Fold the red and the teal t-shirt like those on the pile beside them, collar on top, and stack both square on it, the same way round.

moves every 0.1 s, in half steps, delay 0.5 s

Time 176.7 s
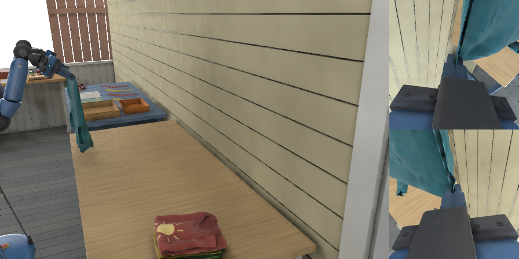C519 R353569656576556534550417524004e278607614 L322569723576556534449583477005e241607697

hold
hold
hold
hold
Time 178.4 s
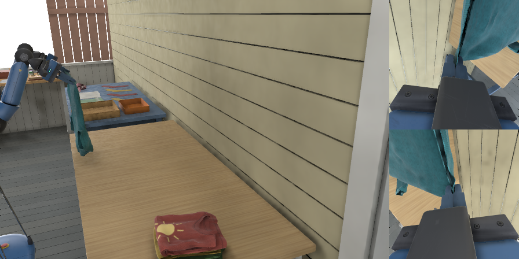C519 R353577656575558533553418523004e273610611 L324577723575557533447582477005e236610696

R528528511498500505500 L527526513498500505500
R526528511498500505500 L528526513500500504500
R526528511498500505500 L528528513500500504500
R528526513 L528528513497500503500
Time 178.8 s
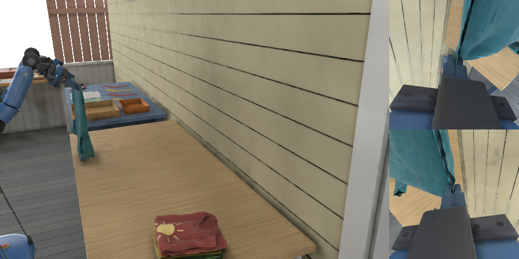C519 R359584659573561532556420524004e274609611 L330584726573561532445580476005e237609697

R528526513499500503500 L528528513497500503500
R528528511497500503500 L526526511500500504500
R528528511497500503500 L526526511500500504500
R528526513500500504500 L528526513499500503500
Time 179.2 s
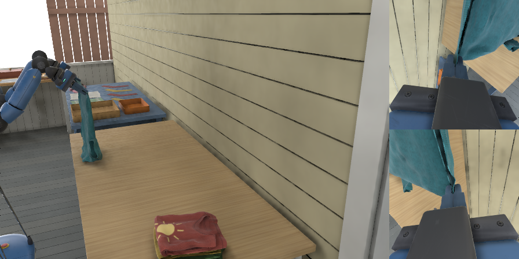C519 R365590661570564531559423526004e277608612 L336590729570564531441577475005e239608698

R528526513500500504500 L528526513499500503500
R528526511 L527526513497500503500
R528526511499500503500 L527526513497500503500
R528528511497500503500 L527526513499500503500
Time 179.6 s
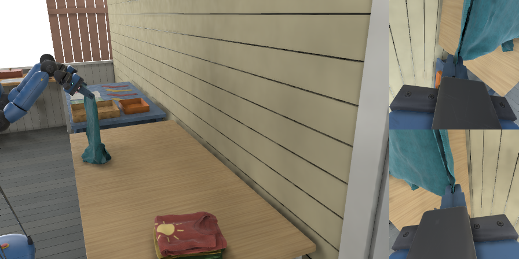C519 R372596664568567530561425527004e279607613 L343596732568567530439575473005e242607700

R528526513497500503500 L528528511500500504500
R527526513498500505500 L528528511498500505500
R526526511 L528526513497500503500
R528526511499500503500 L527526513498500505500
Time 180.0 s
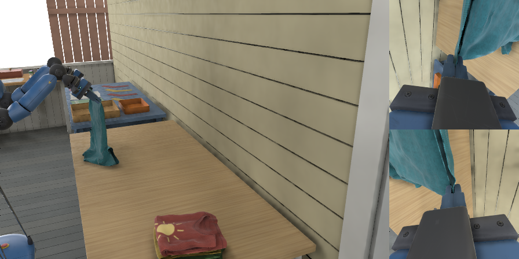C519 R379603667566569529563427528004e283605614 L349603734566569529437572472005e245605701

R528528511498500505500 L526526511
R528526511498500505500 L526528511500500504500
R528526511498502505500 L527526513498500505500
R528526513498502505500 L527526513498500505500
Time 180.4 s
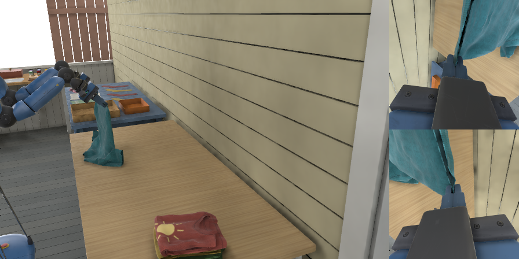C519 R385609670564572528566430529004e287602616 L356609737564572528435570471005e249602703

R527528513498500505500 L527526513498500505500
R526526511 L528526513
R526526511499500503500 L526526511497500503500
R526528511498500505500 L526526511498500505500
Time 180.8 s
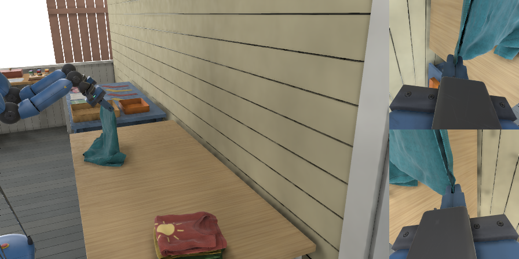C519 R392615673561574527568433530004e292598619 L362615740561574527432567470005e254599704

R528526511498500505500 L528526513498500505500
R528526511498500505500 L528526513
R528526513497500503500 L526526511500500504500
R526524511497500503500 L526526511498500505500
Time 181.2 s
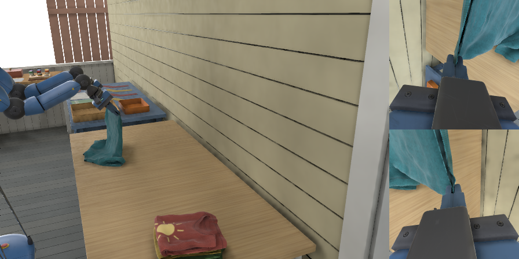C519 R398622676559577526570436531004e297594621 L369622743559577526430564469005e260594707

R521520509 L521520509
R515514505499500503500 L513512506499500503500
L505504502
R500498500
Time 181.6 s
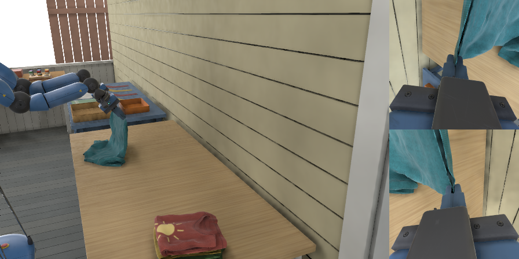C519 R404628678556580524573439532004e303586625 L375628746556579525428561468005e266587709

hold
hold
hold
L500500500
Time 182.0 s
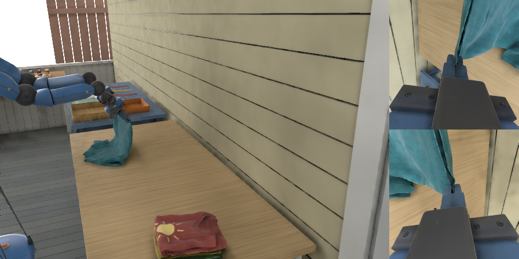C519 R408632680554581523574441533004e307581627 L379632748554581524426559467005e271582711

hold
hold
hold
hold
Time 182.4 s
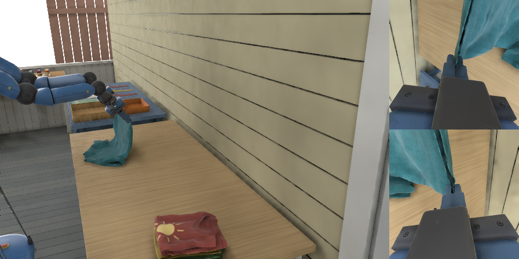C519 R409632680554581523574441533004e308580627 L379632748554581524426559467005e271581711

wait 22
R497500499 L497498499
R495498498 L495498498 B501500500
R494498496 L495500498 B503500500
R494500496 L495500498 B504500500
R495502498 L493500498 B504500500
R493500498 L492500497 B504500500
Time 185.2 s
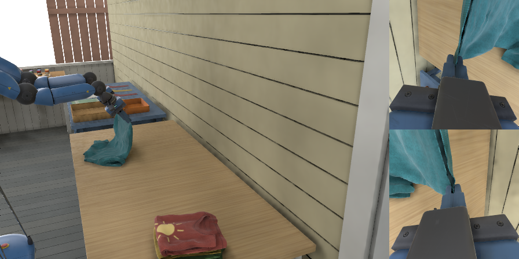C519 R409632680554581523574441533004e308581627 L379632748554581524426559467005e271581711

R490498495 L490500495 B505500500
R487498494 L487498494 B506500500
R487500494 L485498495 B507500500
R487500494 L485500495 B507500500
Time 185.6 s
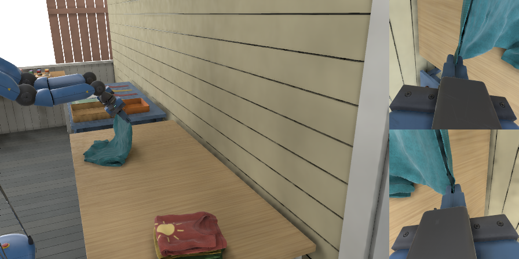C519 R408632680554581523574441533004e307583627 L379632747554581524426559467005e271583711

R484500493 L485500495 B508500500
R483500494 L484500493 B509500500
R482500492 L483500494 B509500500
R482498492 L480500493 B509500499
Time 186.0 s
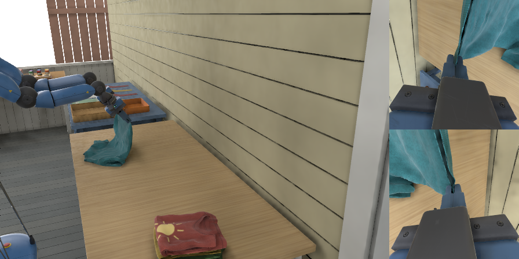C519 R408632680554581523574441533004e308586627 L379632747554581524426559467005e271587711

R479500491 L479498491 B510500499
R479498491 L479498491 B511499500
R479500491 L479500491 B512499500
R479500491 L477502492 B512500500
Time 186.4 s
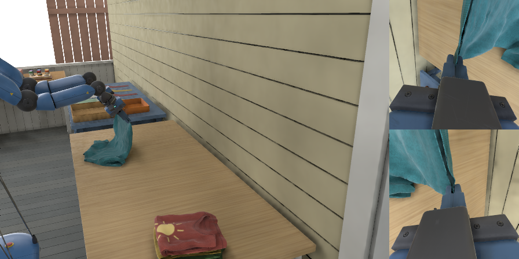C519 R408632680554581523574441533004e308590626 L379632747554581524426559467005e271590711

R477502490 L477500492 B513500500
R475500490 L475500490 B513500500
R472500489 L472498489 B514500500
R472500487 L472498489 B514500500
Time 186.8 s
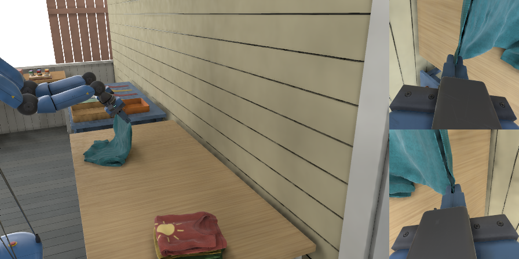C519 R408632680554581523574441533004e308593626 L379632747554581524426559467005e271593711

R474498489 L472500489 B514500500
R473500487 L472500489 B514500500
R472500487 L472500487 B515500500
R470500488 L472500487 B516500499
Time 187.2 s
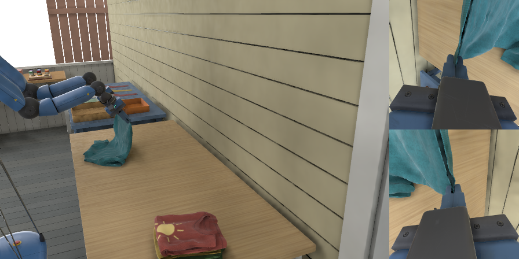C519 R408632680554581523574441533004e309598626 L379632747554581524426559467005e271599712

R472500487 L470500488 B516500499
R472500487 L470500488 B516499500
R469500486 L470498488 B516499500
R469500486 L469498486 B517500500
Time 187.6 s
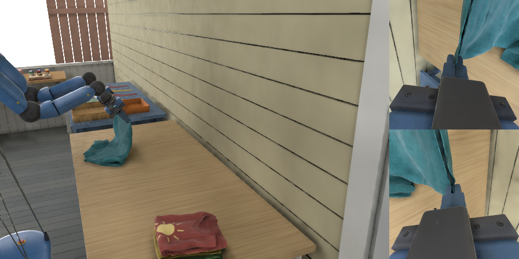C519 R408632680554581523574441533004e309601626 L378632747554581524426559467005e271602712

R469500486 L469500486 B517500500
R467500487 L468500489 B517500500
R468500489 L467500487 B516500500
R468498489 L469500486 B517500500
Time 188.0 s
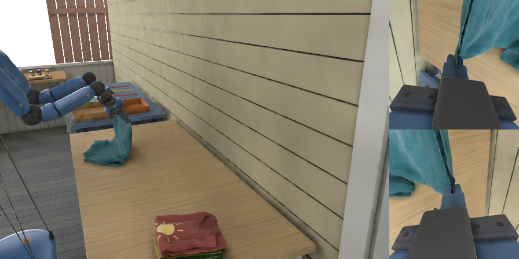C519 R408632679554581523574441533004e310606625 L379632747554581524426559468005e273606713

R467500487 L469500486 B517500499
R468500484 L467500487 B517500499
R469500486 L467500487 B517499500
R467500487 L467498487 B517499500
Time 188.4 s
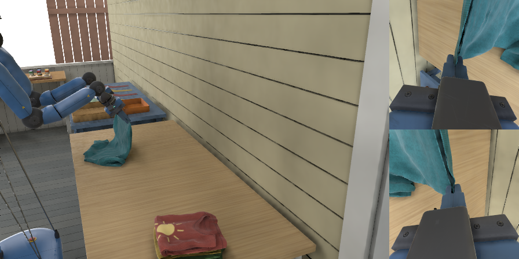C519 R408632679554581523574441532004e312609625 L378632747554581524426559468005e273610714

R469500486 L468500489 B517500500
R469500486 L470500488 B516500500
R469500486 L469500486 B516500500
R470498488 L467500487 B516500499
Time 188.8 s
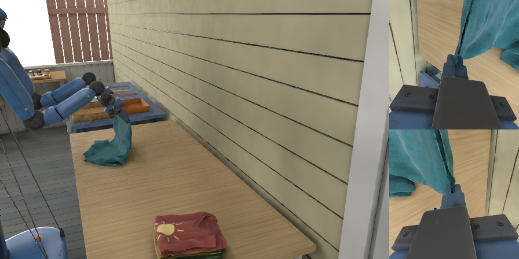C519 R408632679554581523574441532004e312611625 L379632746554581524426559468005e274611715

R470500488 L470498488 B517500499
R470500488 L472500487 B516500500
R472500487 L472500487 B516500500
R472500487 L470500488 B515500500
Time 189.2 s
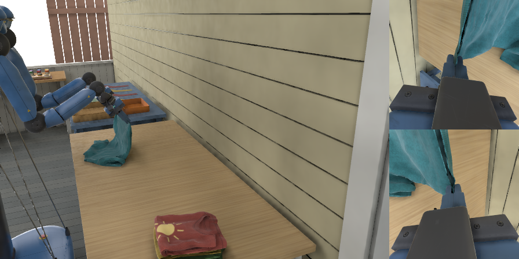C519 R408632679554581523574441532004e314614624 L379632746554581524426559468005e274614716

R472498487 L470500488 B515499500
R472500487 L472498489 B514499500
R472500487 L472498489 B514500500
R474500489 L474500489 B514500500
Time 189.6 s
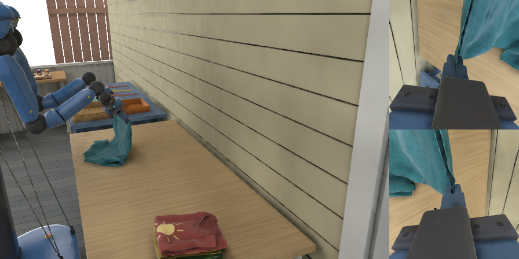C519 R407632679554581523574441532004e315615624 L378632746554581524426559468005e275615717

R475498490 L475500490 B514500500
R476500492 L477500492 B513500500
R477500492 L477500490 B512500499
R479500489 L477498490 B512500499
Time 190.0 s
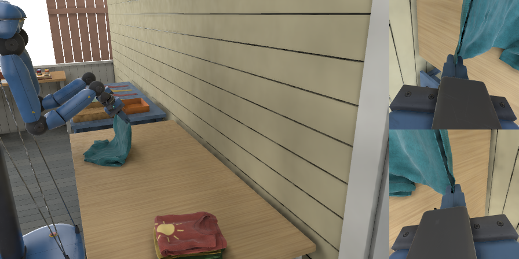C519 R407632678554581523574441532004e315616622 L378632746554581523426559468005e274616718

R479500489 L477500492 B511500500
R479498491 L480500493 B511500500
R480498493 L480500493 B510500500
R482500492 L483498494 B510500500
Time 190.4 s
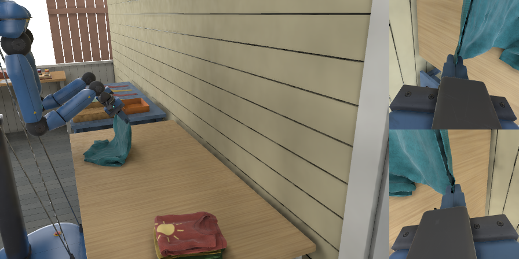C519 R407632679554581523574441532004e316616622 L379632746554581523426559468005e275616719

R484500493 L483500494 B509500500
R484500493 L483500494 B508500500
R484500493 L484498493 B507499500
R487498494 L486500492 B507499500
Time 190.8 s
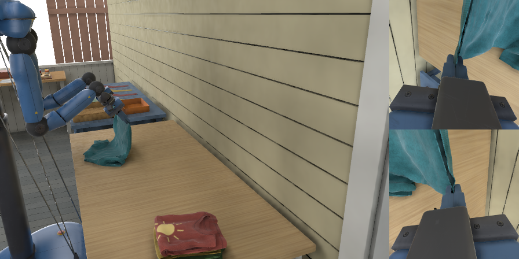C519 R407632678554581523574441532004e317617621 L378632746554581523426559468005e274616720

R487500494 L489500494 B506500500
R490500495 L490498497 B505500500
R490500497 L490500497 B505500500
R492498497 L490500497 B505500500
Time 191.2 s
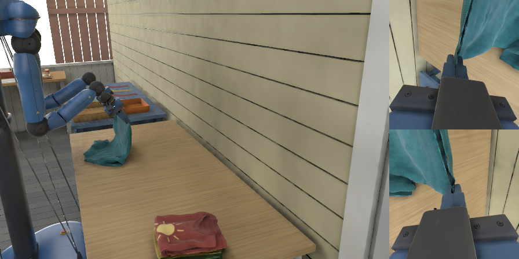C519 R407632678554581523574441532004e318616620 L378632746554581523426559468005e274616721

R495498498 L493500498 B504500500
R495500498 L495500498
B501500500
L497498499 B501500500
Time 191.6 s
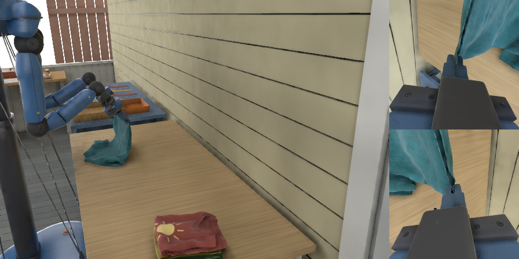C519 R407632678554581523574441532004e318616619 L378632746554581523426559468005e274616722

R497500499
hold
hold
hold
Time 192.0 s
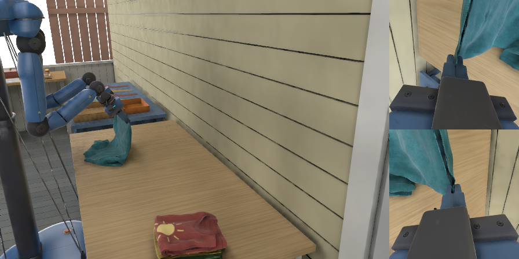C519 R407632678554581523574441532004e318616619 L378633746554581523426559468005e274616722

hold
hold
R500498500 L500498500
Re503508503 Le504508500
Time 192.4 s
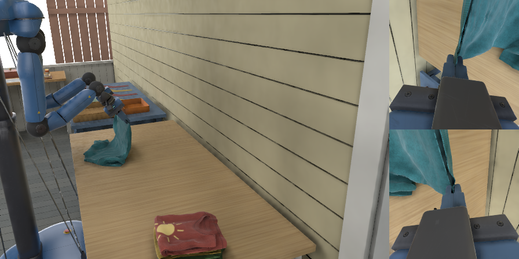C519 R407632678554581523574441532004e318616619 L378632746554581523426559468005e274616722

Re506516504 L500498500e507516502
Re509522507 Le511522502
Re512528508 Le513528501
R500498500e513532512 Le518532502
R500496500e516536513 Le520536503
Re519540516 Le525540503
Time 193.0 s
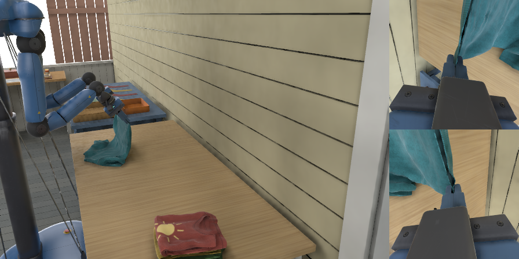C519 R407632678554581523574441532004e319617619 L378632746554581523426559468005e274617722

Re522542517 Le527542504
Re522540519 Le529542504
Re522540519 Le529540504
R500500500e525538520 Le532538505
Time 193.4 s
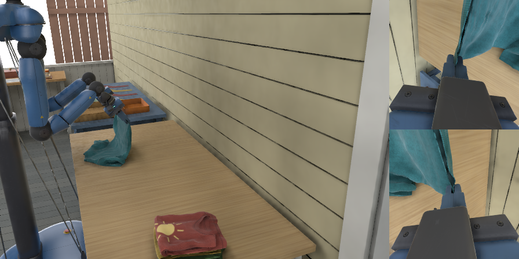C519 R407632678554581523574441532004e322625621 L378632746554581523426559468005e278625723

Re524536518 Le532536505
Re522532517 Le529532504
Re519526516 Le525526503
Re516522513 L500500500e520522503
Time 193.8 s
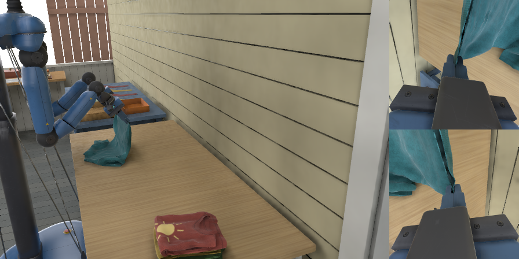C519 R407632678554581523574441532004e327634625 L378632746554581523426559468005e284634723

R500502500e513516510 L500502500e514516503
Re507510506 Le509510501
L498500501
hold
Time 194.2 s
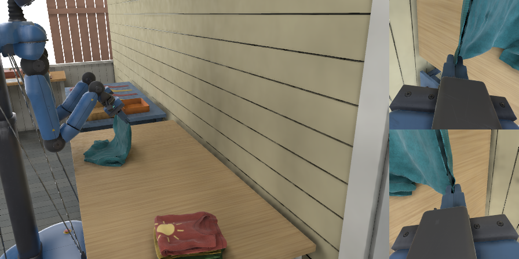C519 R407632678554581523574441532004e332641629 L378632746554581523426559468005e291641724

hold
hold
hold
hold
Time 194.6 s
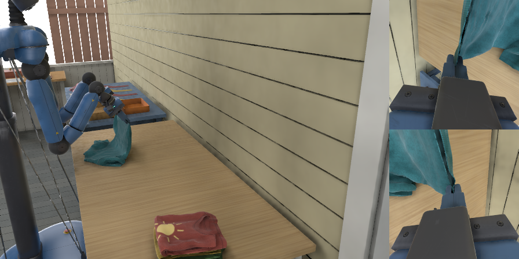C519 R407632678554581523574441532004e333643631 L379632746554581523426559468005e293643725

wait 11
R507506502499500503500 L505506502499500503500
R513512506498500505500 L511514506498500505500
R519520510497500508500 L519520510497500508500
R524526512495500508500 L524526512497500508500
R527528513495500510500 L526528511495500510500
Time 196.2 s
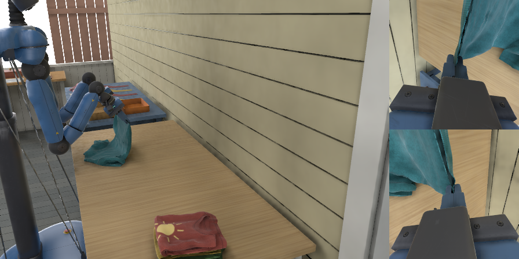C519 R407632678554581523574441532004e333643631 L378632746554581523426559468005e293643725

R527528513497500510500 L526528511495500510500
R525528514497500510500 L524526512495500510500
R524528512495500510500 L524526512495500510500
R526526511495500510500 L524528512495500510500
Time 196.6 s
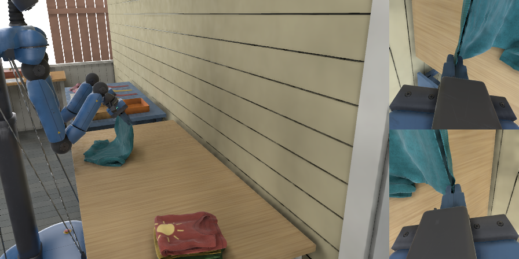C519 R410636680550584521577446533004e336643632 L381636747550584522423555467005e296643725

R527528513495500510500 L524528512495498510500
R525528514495498510500 L524528512495498510500
R524526512495498510500 L523528510495500510500
R524526512495500510500 L523526510495500510500
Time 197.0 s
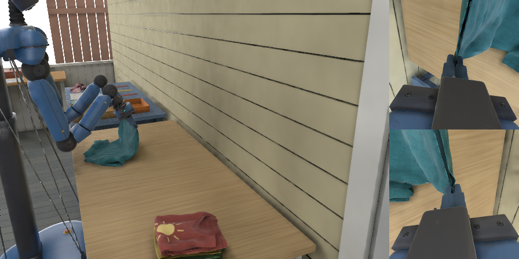C519 R417643683542589518581454535004e342641636 L388643750542589518418546465005e303642727

R524528512495500510500 L524526512495500510500
R525528510494500511500 L524528512495500510500
R525526510495500510500 L523528510495500510500
R524528512495500510500 L525528510495500510500
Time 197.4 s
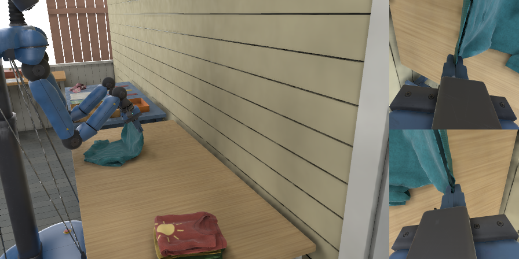C519 R423650686535593515585462538004e348640640 L394650753534593515415537463005e309640729

R523530510495500510500 L526528511495500508500
R523528510497500510500 L524528512497500508500
R525528510497500508500 L523528510497500508500
R525528510497500508500 L523528510497500510500
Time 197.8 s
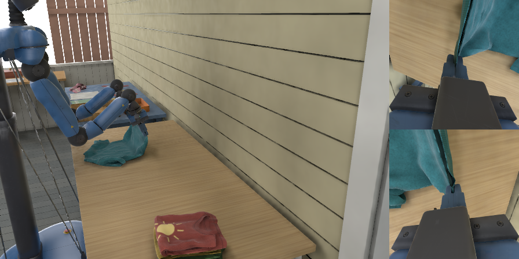C519 R429656689527596512587471539004e354637643 L399656756526596512412529461005e315638731

R523528510495500510500 L524528512497500510500
R523528510495500510500 L524528512495500508500
R523528510495500508500 L523528510495500508500
R523528510495500510500 L523528510495500510500
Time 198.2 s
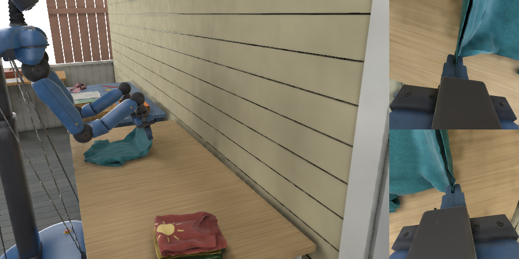C519 R433662691520598509589478540004e359635645 L404662758520598509411522461005e320636733

R523526510495500510500 L523526510495500510500
R523526510495500510500 L525526510495500510500
R524528512495500510500 L523528510496500512500
R526528511495500510500 L524528512495500510500
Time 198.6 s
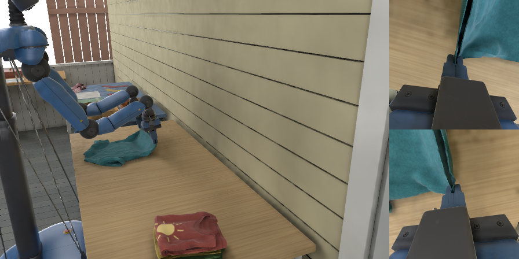C519 R439669693512599506591486540004e365631649 L409669760512599505409514460005e327632736

R523526510495500510500 L524526512495500508500
R518520508497500508500 L518520508497500508500
R512512504496500506500 L510512505497500508500
R504504500 L505504502
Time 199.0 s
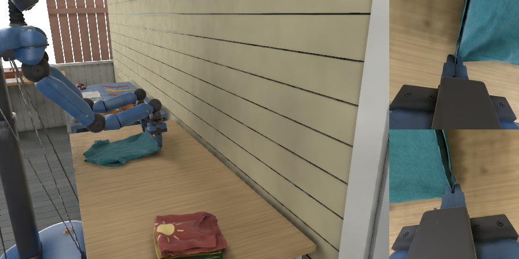C519 R445676696503600501591497541004e375622654 L416676763502600501409503460005e338624739

R500500500501500502500
hold
hold
hold
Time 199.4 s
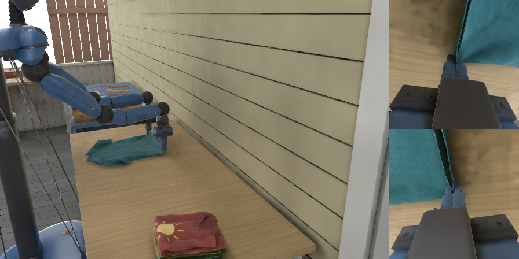C519 R449681698496600498591504541004e382615658 L420681765496600498409496460005e345617742

R499500498500500500520 L500500500500500500519
hold
hold
hold
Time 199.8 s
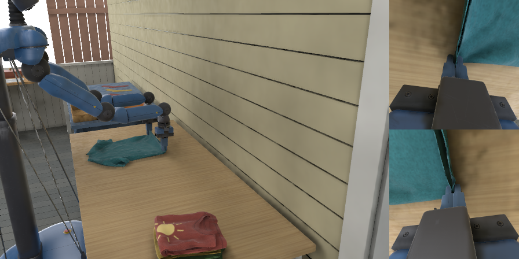C519 R449681698495600498591505541004e384613659 L420681765495600498409495460005e347615743

hold
hold
hold
hold
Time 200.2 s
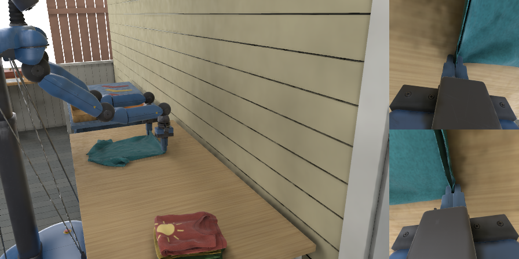C519 R449681698495600498591505541004e384613658 L420681765495600498409495460014e347615743

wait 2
R503498501501500497500 L503500501501500497500
R508498505503500492500 L508500503503500492500
R516500507506502487500 L516498507506500487500
R523498510507502480500 L523498510509500479500
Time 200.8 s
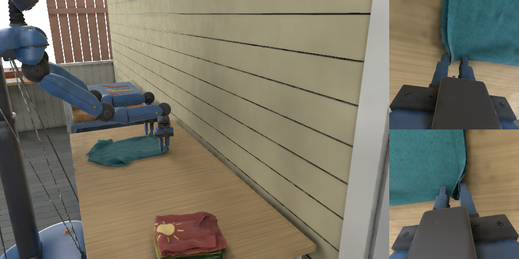C519 R449681698495600498591505541024e384613659 L420681765495600498409495460024e347615743

R528496513508500477500 L528498513510500477500
R529498514510500477500 L528498513510500477500
R528498511509500479500 L526496511509500479500
R521498509507500484500 L521498509509500484500
R514498508505500490500 L515498505505500490500
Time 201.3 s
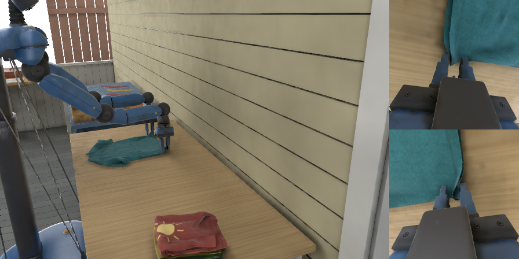C519 R452681699503600501592497540024e382616657 L423681766503600501409503460024e344618742

R505500502502500495500
L501498502
hold
hold
